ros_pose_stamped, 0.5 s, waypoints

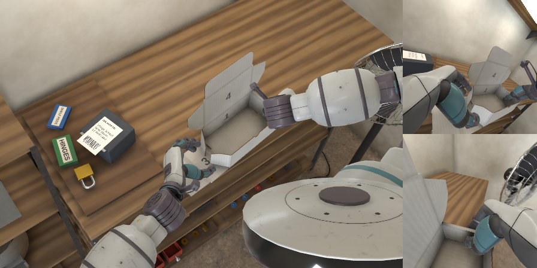R 505 -519 904, 38 1 -92, -6 -100 -4, 3, tips 21 40 153, 29 62 154, 6 65 154. L 499 -213 953, -10 -83 -55, -98 17 -8, 65, tips 21 -15 153, 30 -101 155, 6 -101 154. Base. Camera 26 310 2158, 37 -40 -84, -68 -74 5
right_pose: {position: {x: 0.5052, y: -0.5191, z: 0.9039}, orientation: {x: -0.980, y: 0.032, z: -0.195, w: 0.014}}
right_gripper: {position: 0.0034}
right_thumb: {thumb_x: 0.0215, thumb_y: 0.0398, thumb_z: 0.1527}
right_index: {index_x: 0.0291, index_y: 0.0624, index_z: 0.1545}
right_middle: {middle_x: 0.0064, middle_y: 0.0648, middle_z: 0.1536}
left_pose: {position: {x: 0.4992, y: -0.2135, z: 0.9532}, orientation: {x: 0.552, y: -0.686, z: 0.333, w: 0.338}}
left_gripper: {position: 0.0652}
left_thumb: {thumb_x: 0.0215, thumb_y: -0.0153, thumb_z: 0.1532}
left_index: {index_x: 0.0299, index_y: -0.1010, index_z: 0.1547}
left_middle: {middle_x: 0.0058, middle_y: -0.1009, middle_z: 0.1545}
base: {forward: 0.0000, left: 0.0000, turn_left: 0.000}

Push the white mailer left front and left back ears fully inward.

right_pose: {position: {x: 0.5034, y: -0.5373, z: 0.9038}, orientation: {x: -0.980, y: 0.051, z: -0.191, w: 0.014}}
right_gripper: {position: 0.0000}
right_thumb: {thumb_x: 0.0273, thumb_y: 0.0775, thumb_z: 0.1367}
right_index: {index_x: 0.0279, index_y: 0.0372, index_z: 0.1423}
right_middle: {middle_x: 0.0066, middle_y: 0.0517, middle_z: 0.1474}
left_pose: {position: {x: 0.4992, y: -0.2136, z: 0.9531}, orientation: {x: 0.552, y: -0.686, z: 0.333, w: 0.338}}
left_gripper: {position: 0.0646}
left_thumb: {thumb_x: 0.0215, thumb_y: -0.0156, thumb_z: 0.1532}
left_index: {index_x: 0.0299, index_y: -0.1011, index_z: 0.1547}
left_middle: {middle_x: 0.0058, middle_y: -0.1007, middle_z: 0.1544}
base: {forward: -0.0001, left: 0.0001, turn_left: 0.000}
